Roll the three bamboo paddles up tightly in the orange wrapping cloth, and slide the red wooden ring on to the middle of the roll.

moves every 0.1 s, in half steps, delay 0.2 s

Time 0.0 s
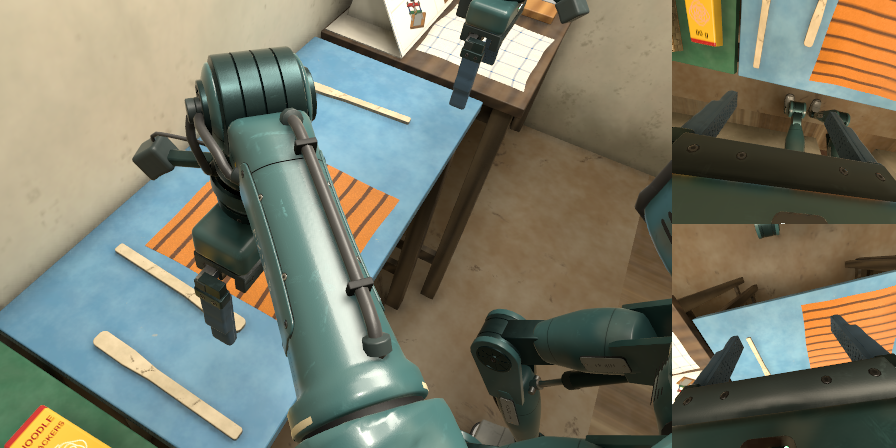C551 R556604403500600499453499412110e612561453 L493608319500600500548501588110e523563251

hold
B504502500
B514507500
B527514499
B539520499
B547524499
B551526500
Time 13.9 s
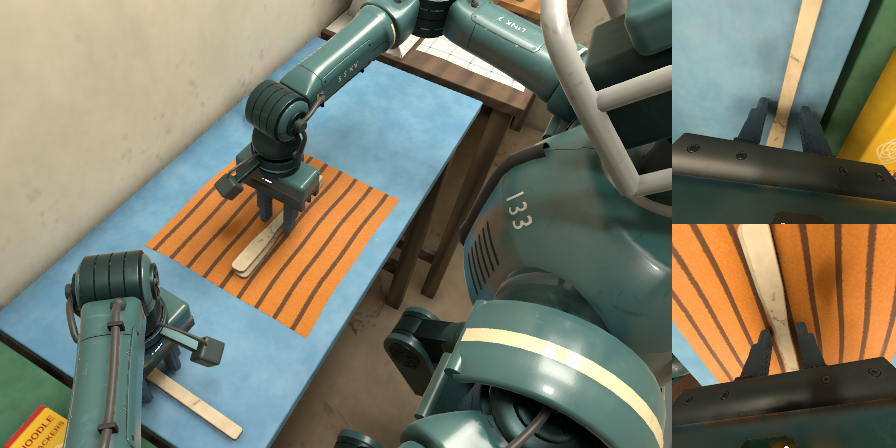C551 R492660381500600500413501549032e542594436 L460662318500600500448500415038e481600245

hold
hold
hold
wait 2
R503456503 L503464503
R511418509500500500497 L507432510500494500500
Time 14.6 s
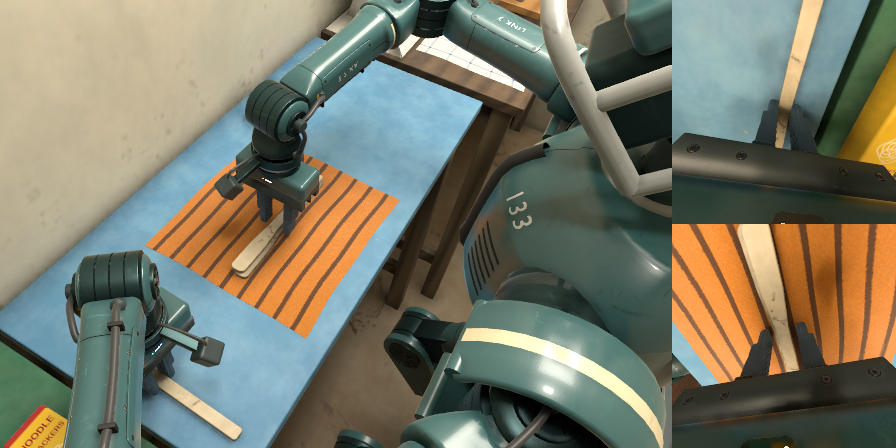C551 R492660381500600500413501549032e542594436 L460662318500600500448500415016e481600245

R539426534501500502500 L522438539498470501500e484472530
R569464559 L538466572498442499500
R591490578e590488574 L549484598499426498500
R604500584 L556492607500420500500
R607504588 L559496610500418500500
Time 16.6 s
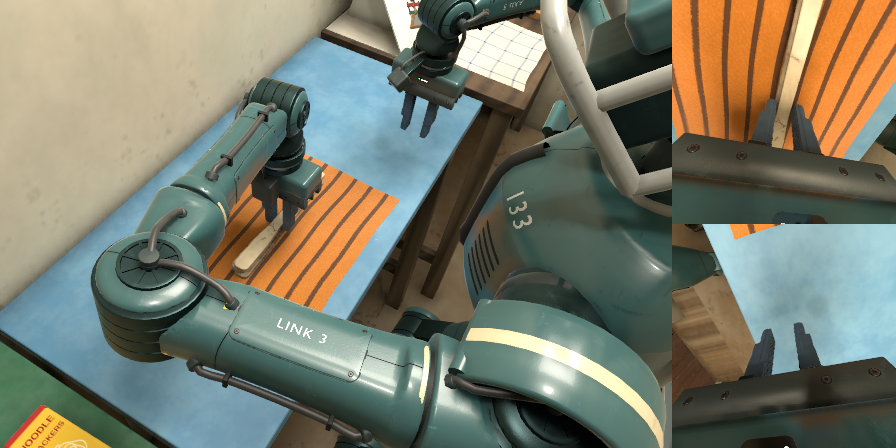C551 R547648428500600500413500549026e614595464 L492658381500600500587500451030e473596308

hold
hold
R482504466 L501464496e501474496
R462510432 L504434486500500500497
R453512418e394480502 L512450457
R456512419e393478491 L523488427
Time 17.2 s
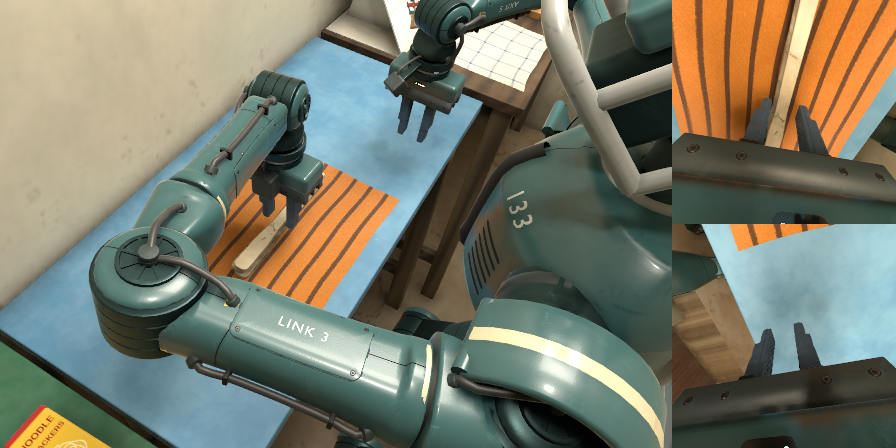C551 R543649421500600500413500549026e605593464 L492651380500600500587500451029e473591307

R456510419 L530508408
R456512419 L532516401
R458516427 L532522401
R465522437 L530528410498500501497
R478530461 L521538442
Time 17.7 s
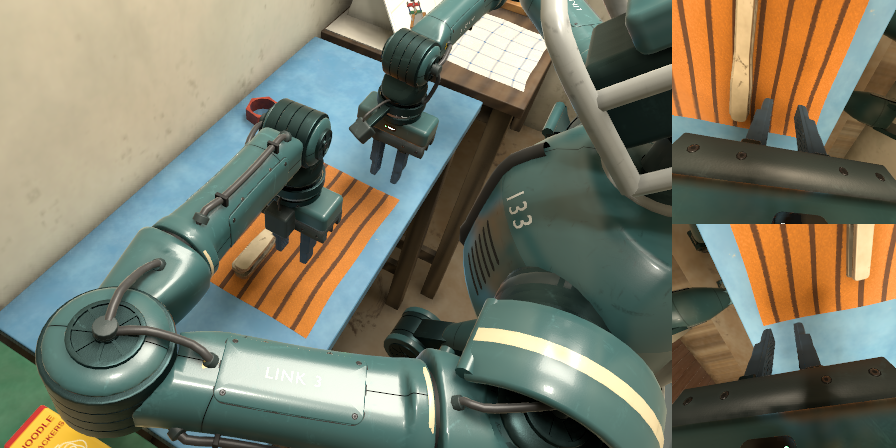C551 R532652401500600500413500549026e581590461 L499651359500600500587500451029e470591292

R491536484 L511544472
R499526496 L504530491e498510492
R500510500 Le500496500
hold
hold
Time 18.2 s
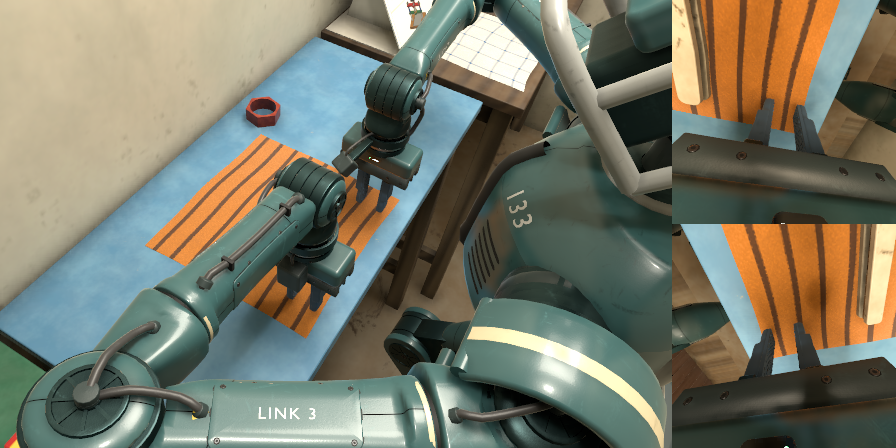C551 R528659394500600500413500549026e569593457 L503660348500600500587500451026e470594281

hold
hold
R502506499 L501506502
R503514497 L502516506
R503518497 L502518506
R502512499 L501512504
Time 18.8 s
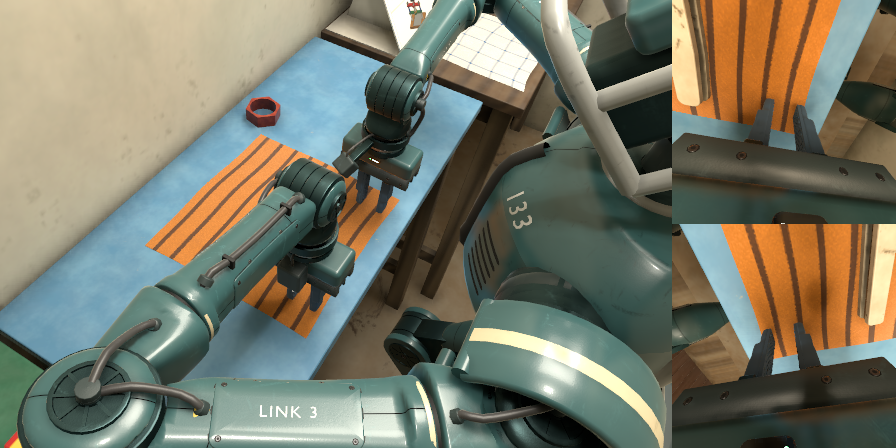C551 R529660394500600500413500549026e569594457 L503661349500600499587500451026e470595282

R500506500 L501506502
R500506500 L500506500
L500508500
R500508500 L500506500
R500506500
hold
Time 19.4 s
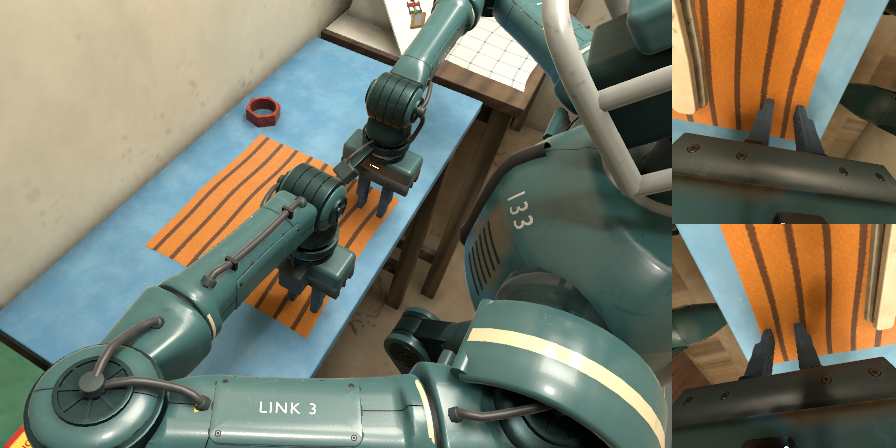C551 R529662394500600500413500549025e569595457 L503663349500600500587500451026e470596283

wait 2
R500506500500500500494 L500506500501500498494
hold
R500504500
hold
R501504502500500500494 L500504500500500500494
hold
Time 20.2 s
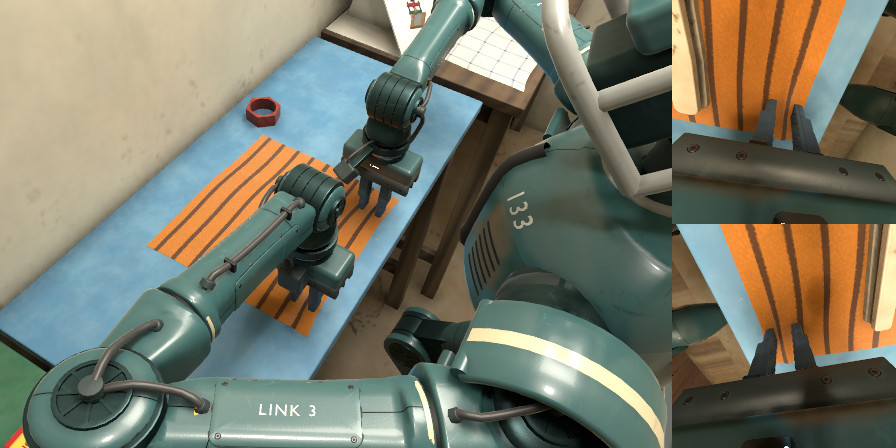C551 R529662394500600500413500549020e569595457 L503663349500600500587500451020e470596282

hold
R500506500 L499506498
R500506500500500500495 L499506498499500498495
hold
R499506502 L500506500
hold
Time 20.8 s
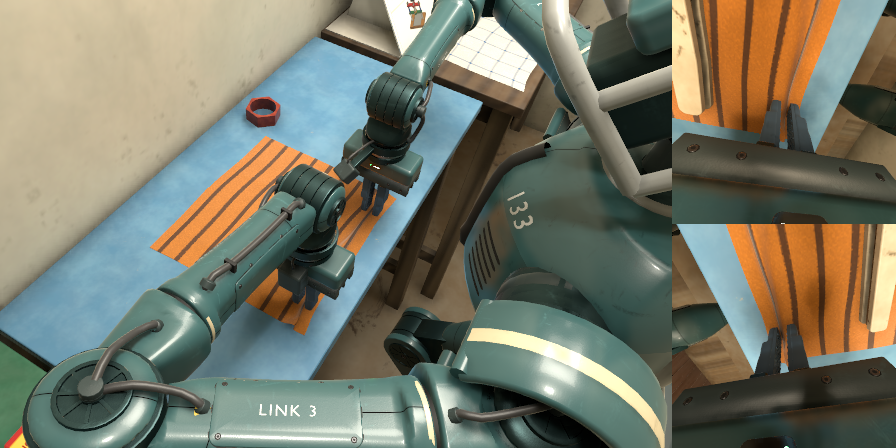C551 R529662394500600500413500549008e569595457 L503663349500600500587500451008e470596282

R499504502500500500495 L500506500498500501495
hold
R500506500
R500506500
hold
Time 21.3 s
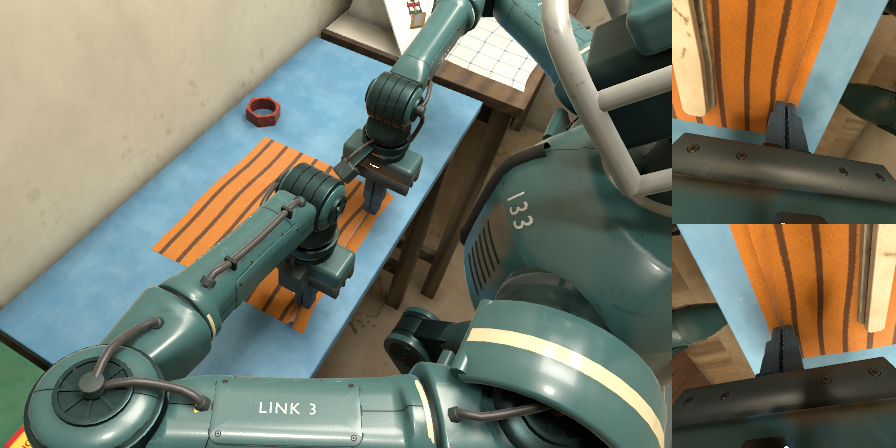C551 R529662394500600500413500549002e569595457 L503663349500600500587500451002e470596283

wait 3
R493486504 L492486502
R484466511 L483468507
R473458516 L473458514
R464462521 L464462519
R454466528 L453466526
R449470532502500499500 L446472530
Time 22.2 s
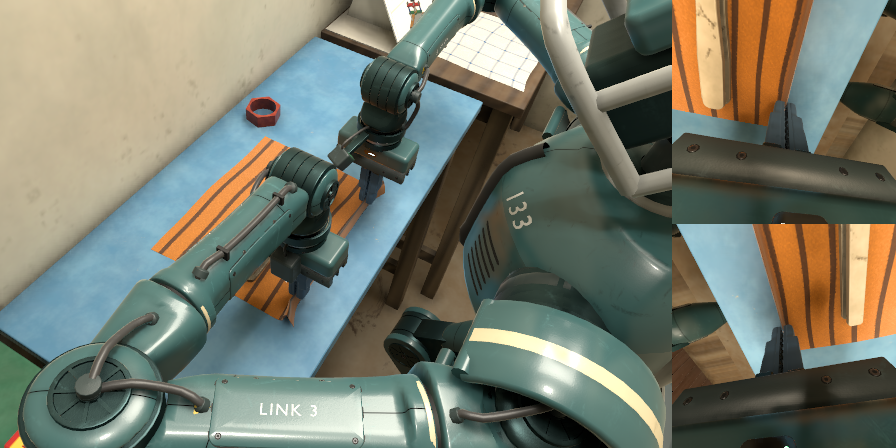C551 R525655396500600499413500549002e569592457 L499656351500600500587499451002e470593282

R447480532 L445480533
R447490532 L446490530
R447500532 L446500530e500494515
R449510532 L448510530e500502521
R457522525 L457520525e499510519
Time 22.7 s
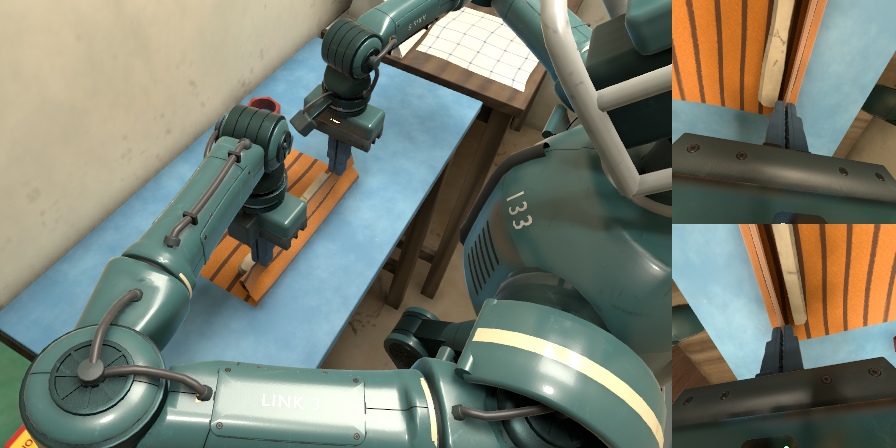C551 R511649404500600500413500549002e566590455 L485650359501600499587499451002e470591286

R468530520 L468528520
R482534511 L481534512
R491534505 L491534505
R496522501 L498522501
hold
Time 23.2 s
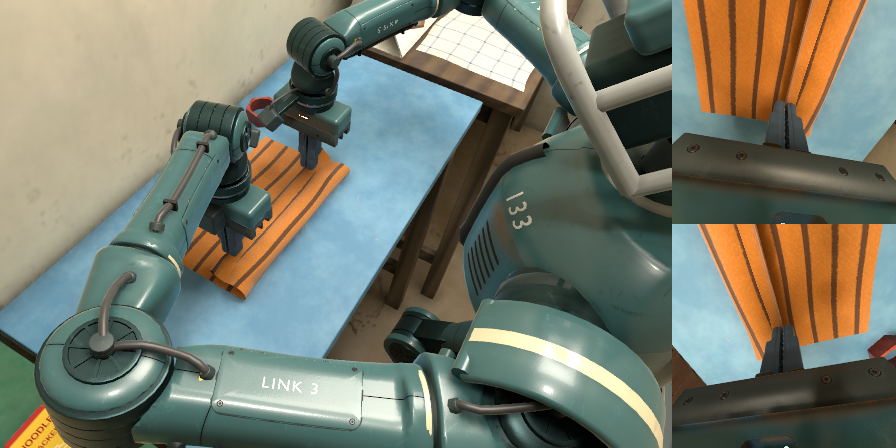C551 R502655409500600500413500549002e563594453 L476656364501600499587499451002e470594290

hold
hold
R500500500500500500512 L500500500502500499512
hold
hold
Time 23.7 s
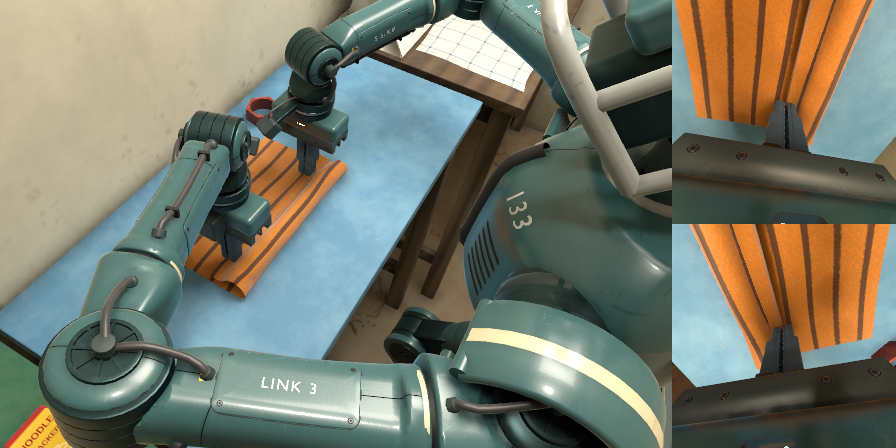C551 R502658409500600500413500549002e562595453 L476658365500600499587499451002e470596290

hold
L500500500
R501484498 L500486500
R500464494498500501522e504476501 L502468499500500500520
R499464473488500508500 L514466504511498495500
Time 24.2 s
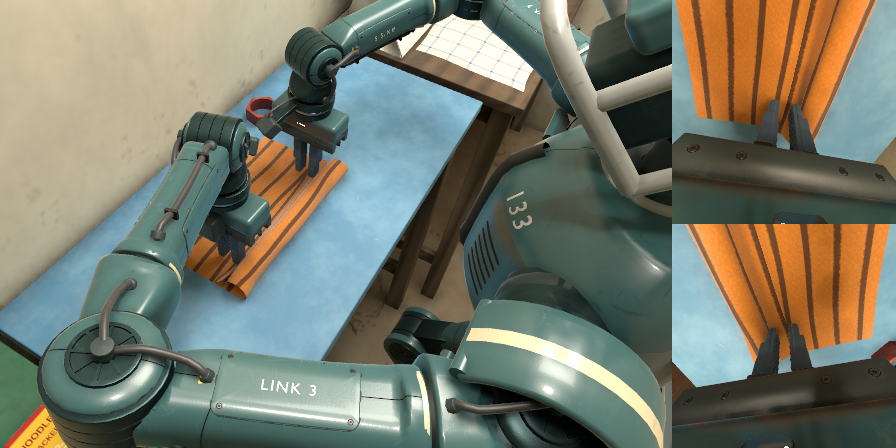C551 R502658409500600500413500549014e562594453 L476658364501600500587499451014e470595289

R496480449471500517540 L529478508527498486536
R495498433462502521532 L541494511538500479500
R496504428461502522500 L546500514541500476500
R497508447471500515500 L534506511530500483500
R498512478 L516512504
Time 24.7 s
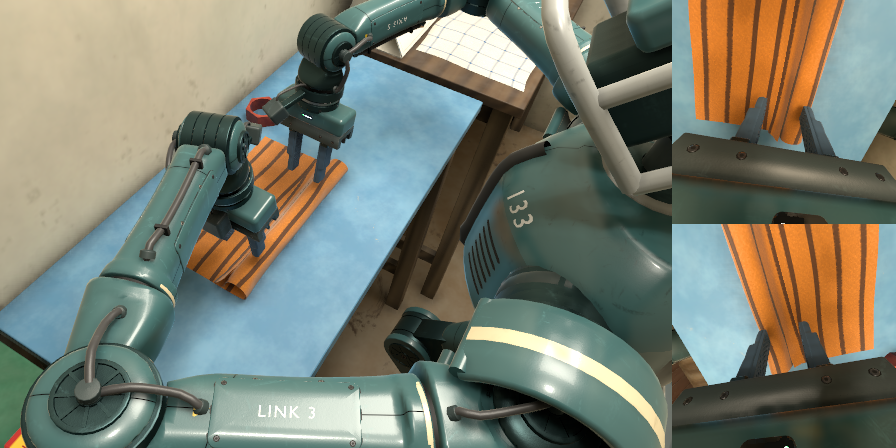C551 R501652398488597479413500549047e568597456 L483653367511597521587500451051e470599278

R499518496497500503500 L502520501
R500526500 L500526500
R502528499500500500500 L500526500
R500526500 L500524500
R500520500 L500520500
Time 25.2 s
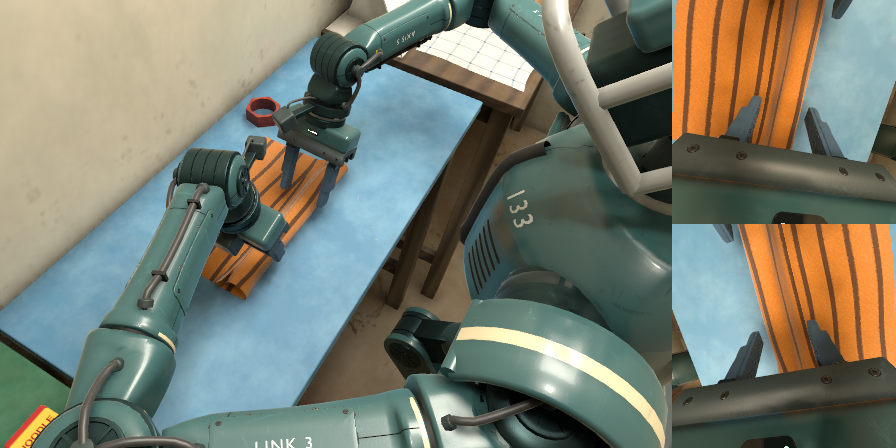C551 R501657393483594470413500549056e569601457 L486657368516594530587500451056e470603276

R500514500500500500460 L500514500500498500460e499498498
R500508500500500500460 L500508500500498500460
R500502500500500500460 L500502500500500500460
L500500500500500500490
L500500500500500500490
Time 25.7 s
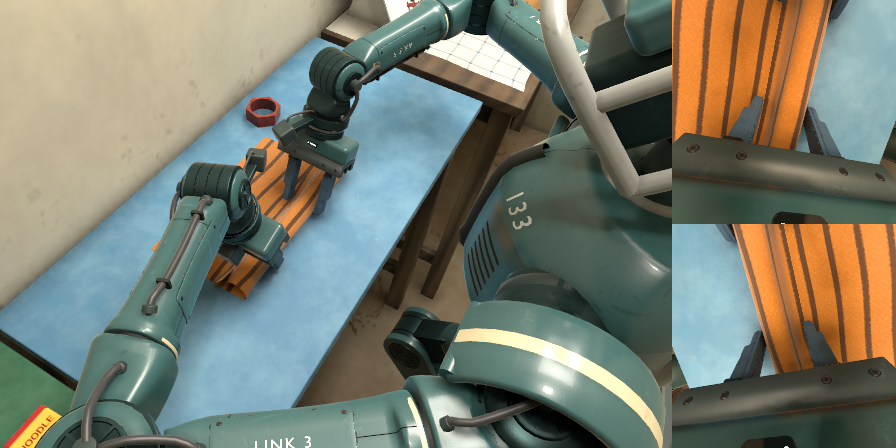C551 R501661393483594470413500549039e568603457 L486661368516594530588500452043e470604276

L500500500500500500490
L500500500500500500490
L500500500500500500490
R501500502500500500492 L500500500500500500490
L500500500500500500490
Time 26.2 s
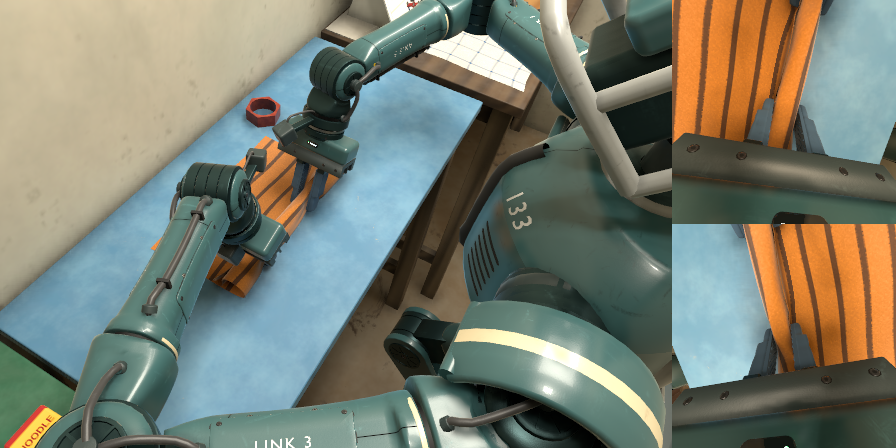C551 R501661393483594470413500549019e568603457 L486661368516594530588501452026e470604276

hold
hold
R498500501500500500528 L499500498499500498504
hold
L500500500500500500500
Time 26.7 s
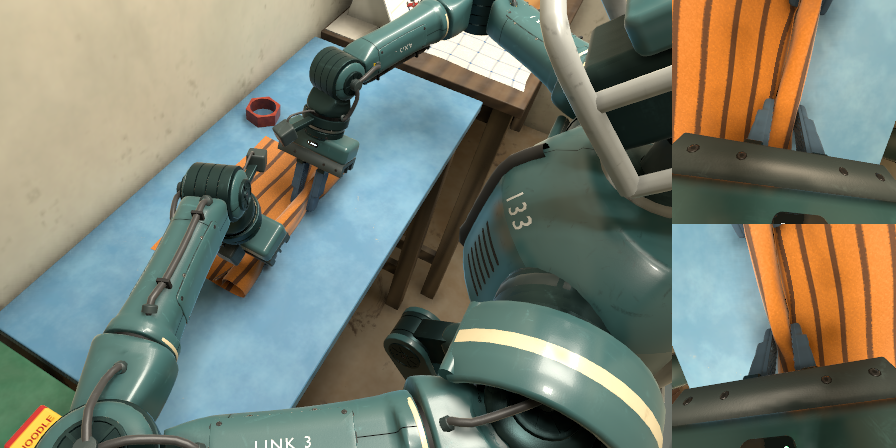C551 R501661393483594470413500549024e568603457 L486661368517594530587500451026e470604276

hold
hold
hold
R500498500502500501500 L500498500499500498500
R498492501508500512500 L500490500492500488500
R497484503514500525500e512480505 L498482501485500475500
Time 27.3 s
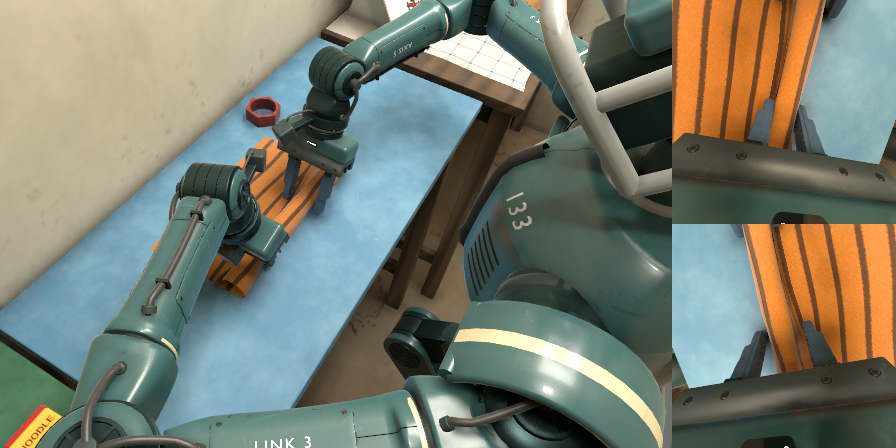C551 R501661393483594470413500549047e568603457 L486661368517594530587500452026e470604276

R493478506522500541500 L498474501476500459500
R491476505530500554500 L500472500470500448500
R489478505534500559500 L500472500468500441500
R487480506533500557500 L500474500469500442500
R487484506527500549500 L499482502473500451500
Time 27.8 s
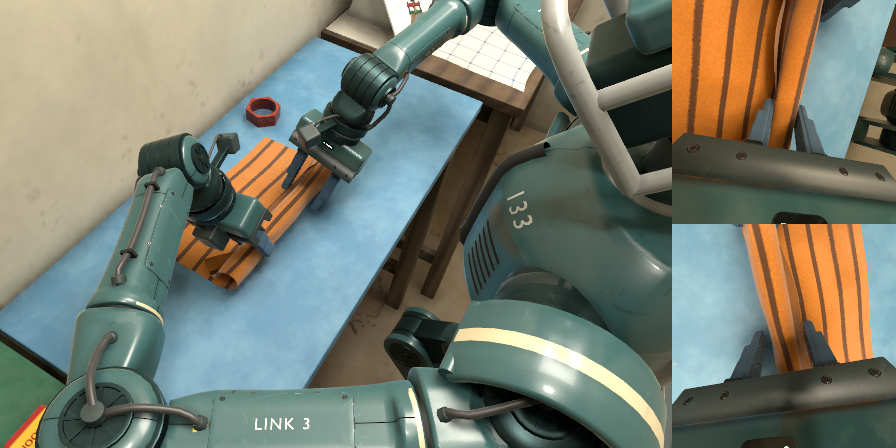C551 R499656394452587488419461545047e573600459 L486656367548587512581462456026e470606288

R490488503521500538465 L499490502479500462500
R494494502512500521500 L500496500488500479500
hold
R498500501501500502500
hold
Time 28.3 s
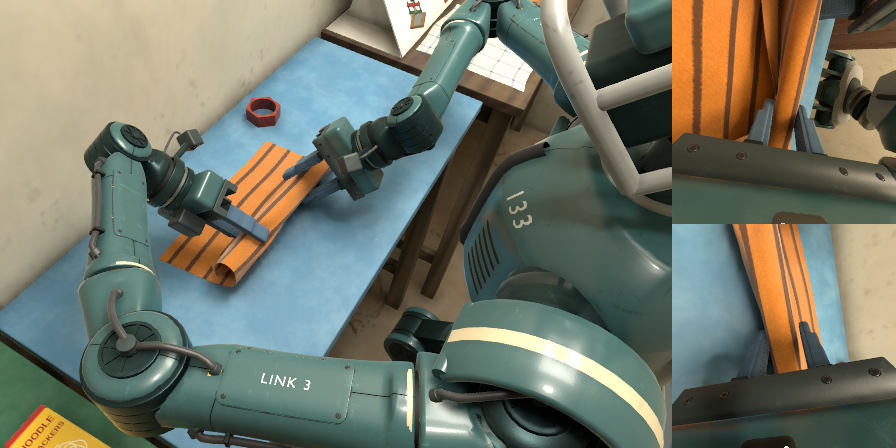C551 R497653395426567503438430535028e573606459 L486652368575566498562429466026e471610298

hold
L500500500500502500524
hold
hold
hold
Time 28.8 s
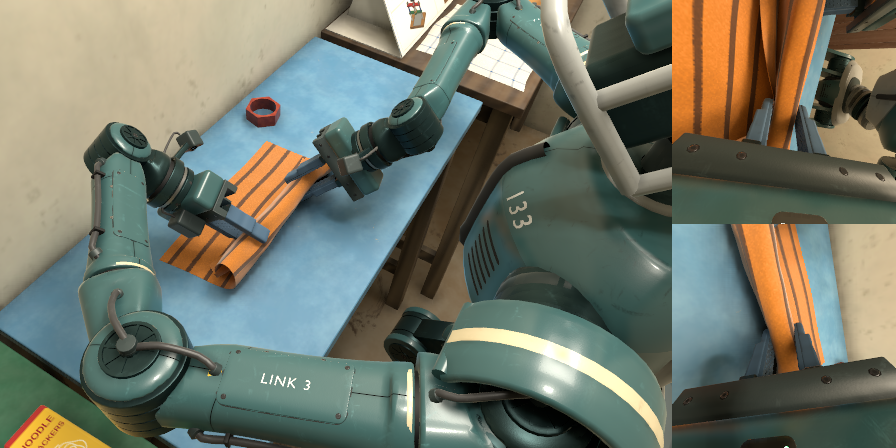C551 R497653395426567502438430535024e574606459 L486652368574567498562430466033e471610298

R500500500497500497500 L502504499503500503500
R502506501488500481500 L504512499512498519500e494484471
R506512498478500461500 L503518497521498538500
R508516498470502446500 L498518499530500554500
R507520496466500439500 L493516504534500561500
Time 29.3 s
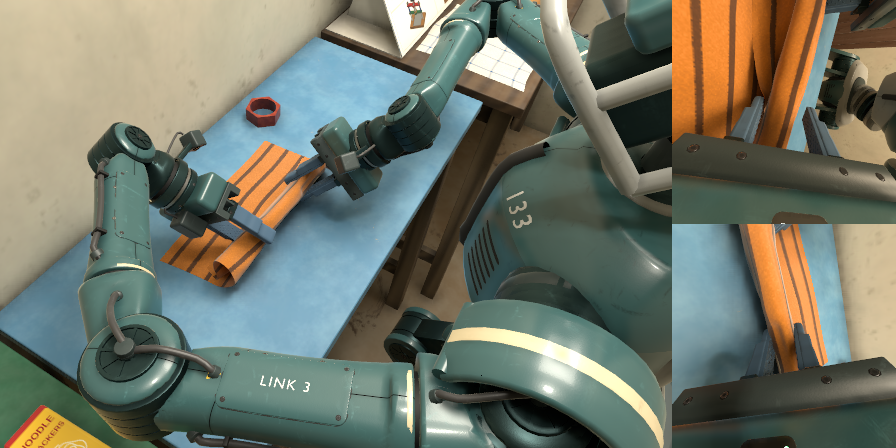C551 R497654395433574499431438538024e573603459 L486654368567574502569438462050e470607292

R509520495463500438500 L493514504537500562500
R508516493464500442500 L495514504534500559500e502478443
R508508493467502443500 L495508504533500555500e504480449
R509498495467502443500 L495496504533500555500
R511488495466500441500 L494490502533500557500e506484463
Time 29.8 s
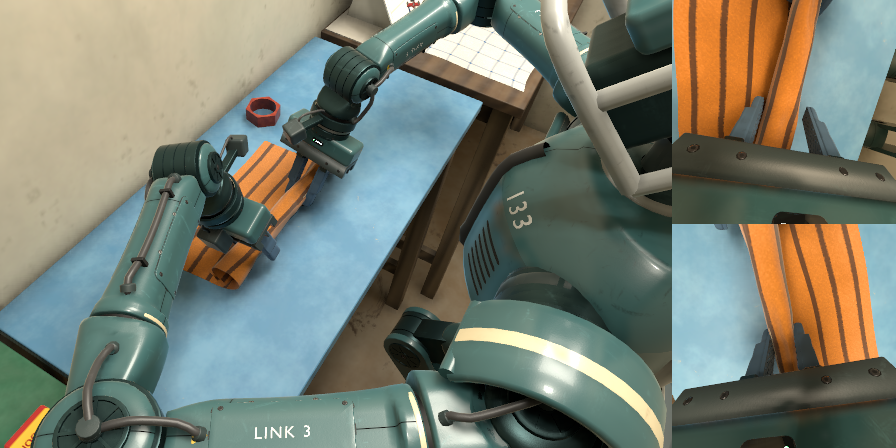C551 R499659394476594475413491549024e569600457 L485658368524594526587491452050e470603278

R509482495466500441500 L493486504536500560500e506490469
R509480495466500439500 L493484504536500560500
R507482496467500445500 L492484507532500553500
R507484496475500455500 L492486507527500544470
R505492496486500473500 L493492504516498527500
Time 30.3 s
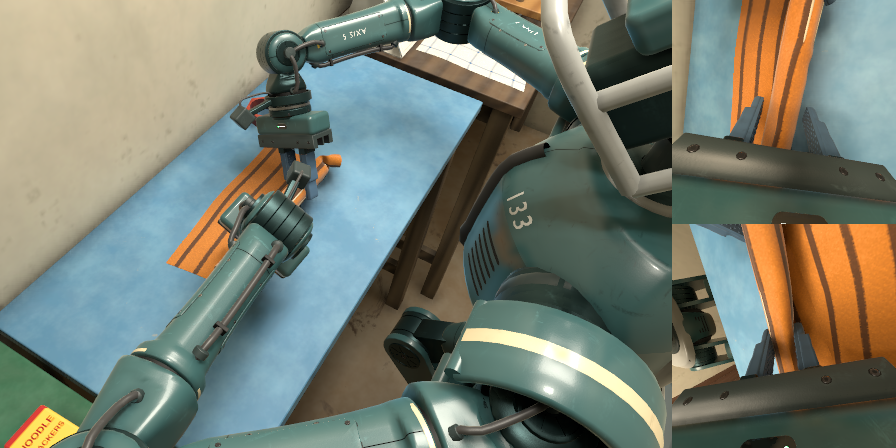C551 R501655393525581447425551542024e557605450 L483656369475580554575551458050e472601269

hold
L498498501501500502500
hold
L498498501
R502502499500500500523
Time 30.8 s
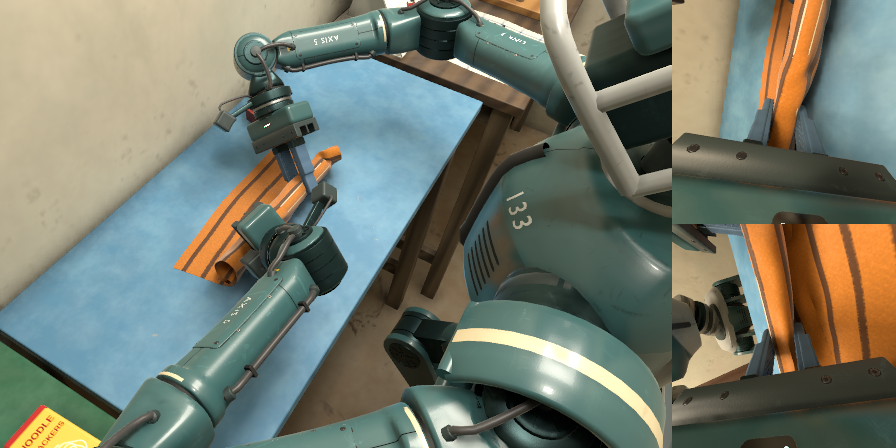C551 R502653392541566438438571534024e552609445 L482654370459566563562571466026e472606268

L498498501501498502494
hold
hold
hold
hold
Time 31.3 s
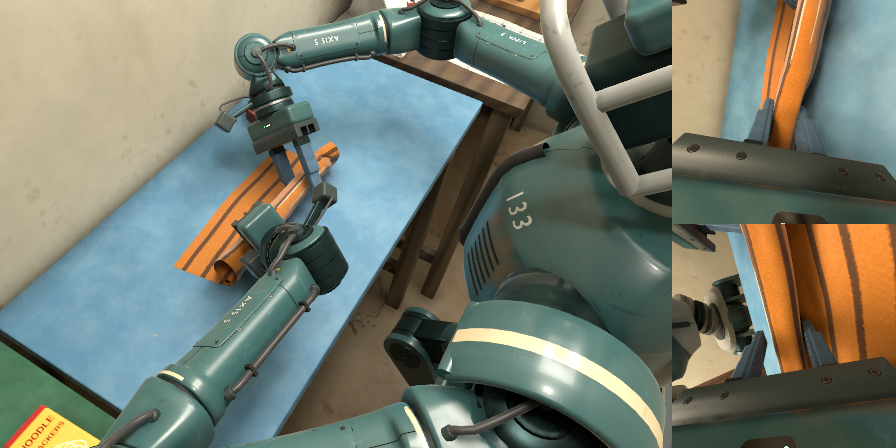C551 R502653392541566438438571534047e552609445 L482654370458566562562571466026e472606268

R497504503511500518500 L502508499490502480500
R493508504521500538500 L504514499478502461500
R491510505530500552500 L505514496470500448500
R492512507534500559500 L507516496467500443500e495488520
R492512507534500561500 L509516495466500439500e496512528
R493514504534500559500 L511518495466500439500e495524533
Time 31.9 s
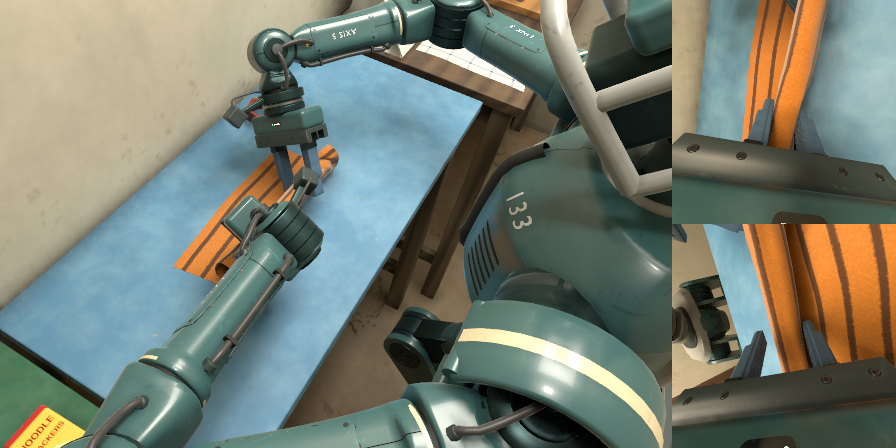C551 R501655393519585451422543544047e560604452 L482657369481585550579544456026e471601271

R492510502533500557500 L511512495467500443500e495518539
R494500502531500558500 L511502495467500443500e495510547
R495488504531500558500 L509490495466500441500
R493484504534498561500e524486510 L509482495466500439500
R491484505537498562500 L509478495465500437500
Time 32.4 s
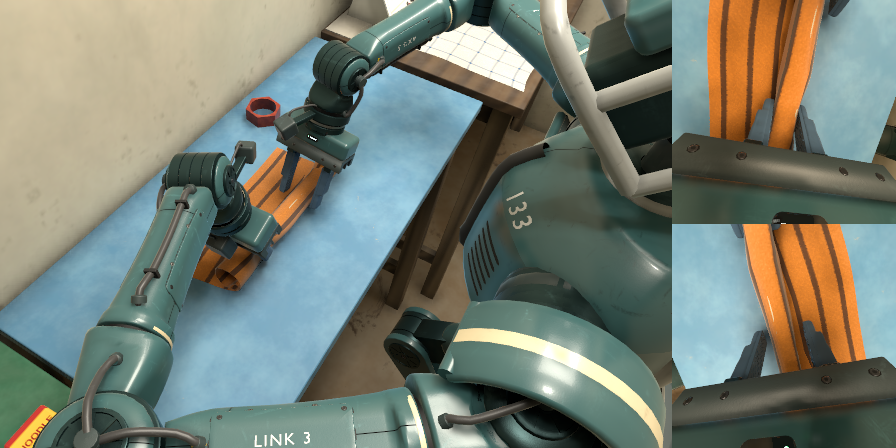C551 R499658394473593476414488549047e570599457 L485659368526593524587488452026e470604279

R490484503533500557500 L507478496469500442500
R490486503527500549465 L505482496473502451500
R492490502515500531500 L504490499483502471500
hold
hold
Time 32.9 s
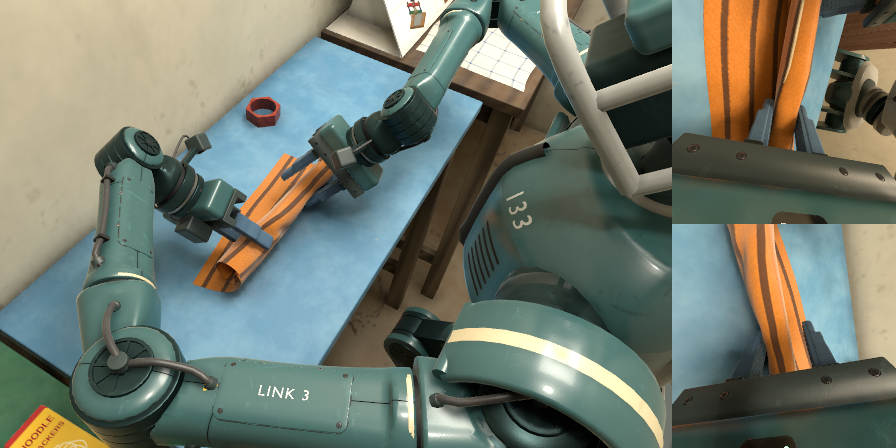C551 R497654394427568501437431536036e573603459 L487654367574568499563431465026e471611297

hold
L502500499
L502500499500500500524
hold
hold
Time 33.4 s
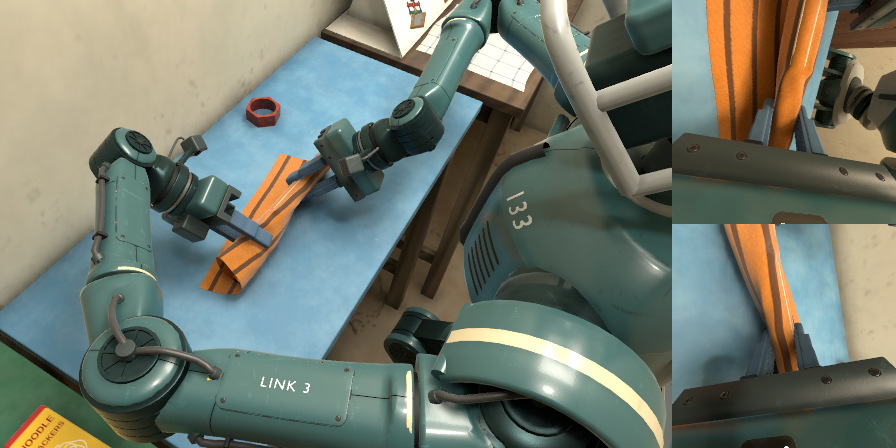C551 R498654395426567502438430535023e573603459 L487654367574567498562430466026e471611297

hold
hold
hold
R498498501499500498500 L500502500502500501500
R501504502491500484500 L496504501509500516500
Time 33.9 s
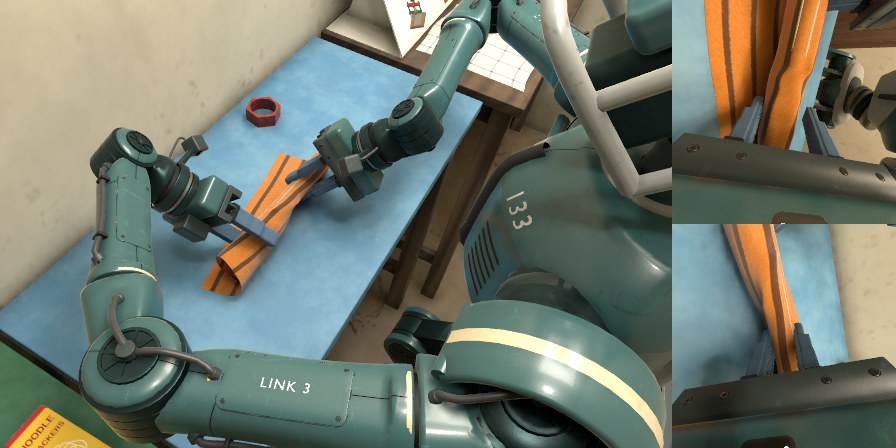C551 R497654395425567502438430535023e573603459 L487654367574567498562430466050e471611297

R502510501482500466500 L495506504520500534500
R506514498473500450500 L493510504529500550500e493468440
R507518496466502441500 L491514505534498561500e495468433
R507518496463502438500e483492492 L491514505535498563500e499474434
R508516493464500440500e476512490 L493514504534500559500e502480441
